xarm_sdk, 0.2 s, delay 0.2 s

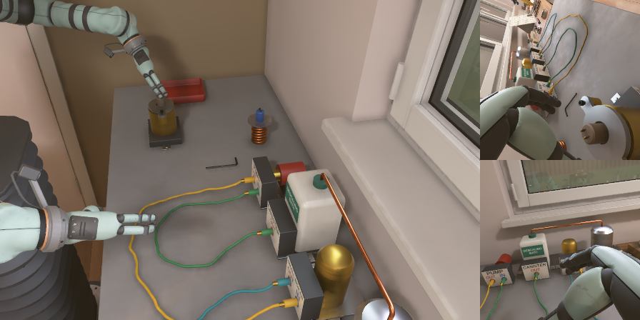R 383 -240 245, 36 70 -62, 89 -45 2, 81, tips 13 -10 103, 18 89 104, 3 90 105. L 458 337 171, 40 9 -91, -22 97 0, 81, tips 13 11 103, 20 -89 104, 5 -89 105. Base. Camera 473 -740 751, 16 76 -63, 98 -20 1
right.set_servo_cartesian([382.6, -240.1, 245.0, 178.3, -52.0, 64.8])
right.set_gripper_position(850)
right.move_thumb(12.6, -10.3, 103.3)
right.move_index(17.8, 89.0, 104.3)
right.move_middle(3.4, 89.6, 105.3)
left.set_servo_cartesian([458.0, 337.2, 171.1, -179.9, 24.2, -167.0])
left.set_gripper_position(850)
left.move_thumb(12.8, 10.6, 103.2)
left.move_index(20.2, -89.1, 104.1)
left.move_middle(5.3, -89.0, 104.9)
base.move(0.0, 0.0, 0.0)

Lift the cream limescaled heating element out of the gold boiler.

right.set_servo_cartesian([382.4, -240.1, 245.1, 178.2, -52.0, 64.9])
left.set_servo_cartesian([457.2, 337.8, 163.6, -179.9, 24.2, -167.0])
left.set_gripper_position(604)
left.move_thumb(12.9, -4.4, 104.4)
left.move_index(20.1, -70.5, 105.4)
left.move_middle(5.3, -72.9, 104.9)
base.move(0.0, -0.1, 0.0)
